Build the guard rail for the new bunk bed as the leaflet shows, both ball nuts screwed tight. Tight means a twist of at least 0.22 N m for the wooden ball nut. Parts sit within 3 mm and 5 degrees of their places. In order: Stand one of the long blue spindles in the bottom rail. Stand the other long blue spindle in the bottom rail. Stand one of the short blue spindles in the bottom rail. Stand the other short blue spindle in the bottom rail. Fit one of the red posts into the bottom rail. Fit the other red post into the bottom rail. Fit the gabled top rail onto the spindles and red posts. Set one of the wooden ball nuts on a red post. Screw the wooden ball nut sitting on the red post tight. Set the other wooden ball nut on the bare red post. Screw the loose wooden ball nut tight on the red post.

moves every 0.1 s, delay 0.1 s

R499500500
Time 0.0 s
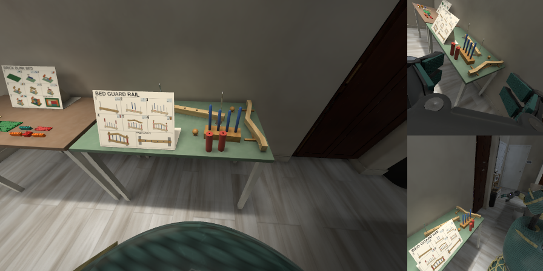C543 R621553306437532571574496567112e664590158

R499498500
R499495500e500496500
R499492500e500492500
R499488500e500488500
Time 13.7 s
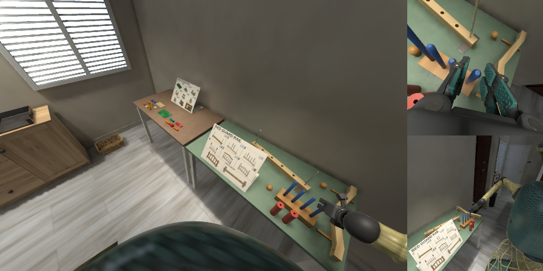C543 R642671309535577554585500447032e673575181

R502505504
R500501501500499500500
hold
R499499500
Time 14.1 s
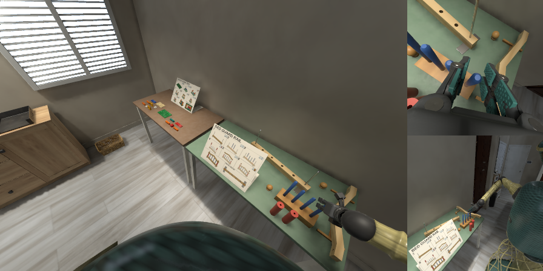C543 R643673310534577554585500447032e674574184

hold
R499500500500500500468
hold
hold
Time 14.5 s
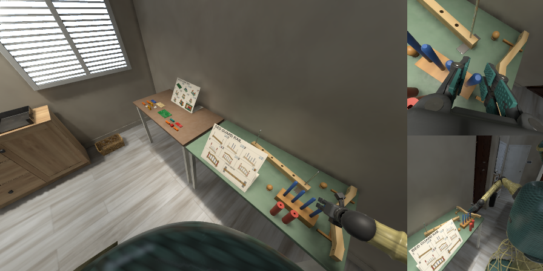C543 R643673310534577554585500447026e674574184

hold
hold
hold
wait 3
R500491500
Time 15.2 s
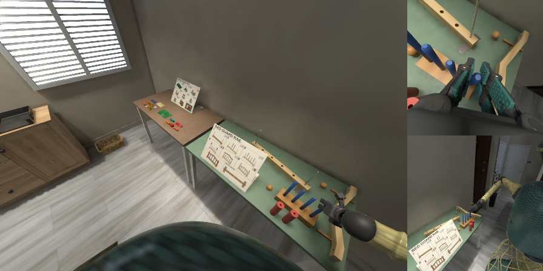C543 R643673310534577555585500447014e674574184

R500482500
R500468500
R500460502
R500462511
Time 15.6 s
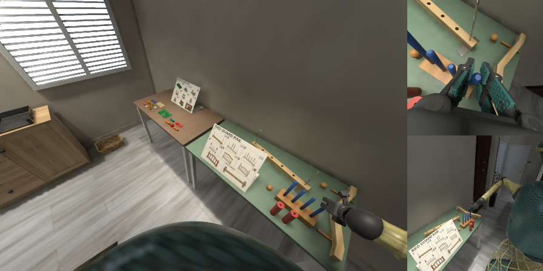C543 R643666310534577555585500447014e672576179

R502473523
R505486538500499500500
R506495549500498500500
R507498553500497500500e507471560
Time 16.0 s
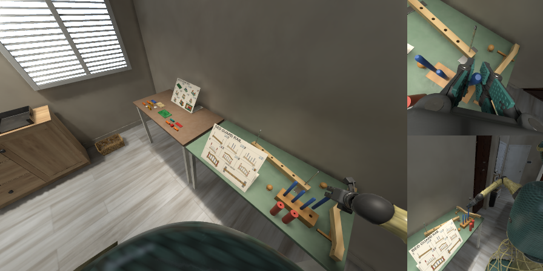C543 R644654319533577555585500448014e674571185

R506498553500497500500e503477558
R504498553501497500500e500480556
R501497556501497500500e497479559
R498498556500497500500e494482559
